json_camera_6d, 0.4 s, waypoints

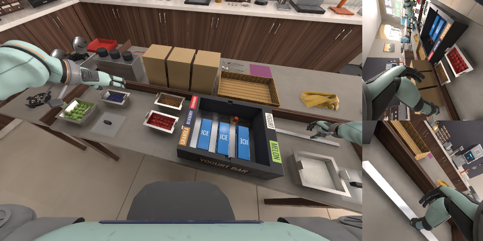R 684 66 636, 10 58 81, 30 -79 53, 38, tips 13 14 104, 18 65 105, 4 65 105. L -255 -124 443, -12 -1 99, -98 18 -12, 66, tips 13 0 104, 20 -78 105, 5 -79 106. Base. Head 0 50. Camera 608, 0 -56 -83
{"right": {"position": [0.684, 0.066, 0.636], "rotation": [-0.949, -0.190, 0.251, 0.300, -0.790, 0.535], "gripper": 0.038, "thumb": [0.013, 0.014, 0.104], "index": [0.018, 0.065, 0.105], "middle": [0.004, 0.065, 0.105]}, "left": {"position": [-0.255, -0.124, 0.443], "rotation": [0.174, 0.984, 0.028, -0.977, 0.176, -0.116], "gripper": 0.066, "thumb": [0.013, 0.000, 0.104], "index": [0.020, -0.078, 0.105], "middle": [0.005, -0.079, 0.106]}, "base": [0.000, 0.000, 0.000], "head": [0.000, 0.874]}

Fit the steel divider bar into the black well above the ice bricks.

{"right": {"position": [0.685, 0.089, 0.673], "rotation": [-0.948, -0.186, 0.257, 0.300, -0.790, 0.535], "gripper": 0.038, "thumb": [0.013, 0.014, 0.104], "index": [0.018, 0.065, 0.105], "middle": [0.004, 0.064, 0.105]}, "left": {"position": [-0.255, -0.124, 0.443], "rotation": [0.175, 0.984, 0.028, -0.977, 0.177, -0.115], "gripper": 0.066, "thumb": [0.013, 0.000, 0.105], "index": [0.020, -0.078, 0.105], "middle": [0.005, -0.078, 0.106]}, "base": [0.000, 0.000, 0.000], "head": [-0.002, 0.873]}
